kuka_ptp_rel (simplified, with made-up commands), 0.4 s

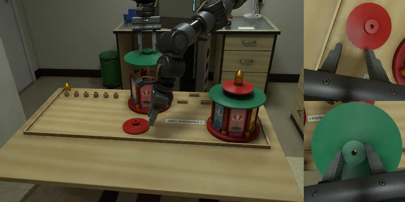R joints 115 4 -103 98 -68 5 -19, 546 13 249, 31 15 -94, 42 -91 0, 40. L joints 87 1 -111 29 -58 27 62, 727 101 58, 14 -31 -94, -91 -42 0, 46. Torso joints 695. Base. Camera 1472 455 595, -79 -37 -49, -40 91 -4

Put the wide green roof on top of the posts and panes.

R: PTP_REL {A1 -0.96, A2 0.22, A3 -0.35, A4 0.94, A5 0.52, A6 -1.71, A7 0.52}
R: GRIP(1.3)
L: PTP_REL {A1 -0.01, A2 -0.05, A3 -0.07, A4 -0.10, A5 0.02, A6 0.08, A7 0.00}
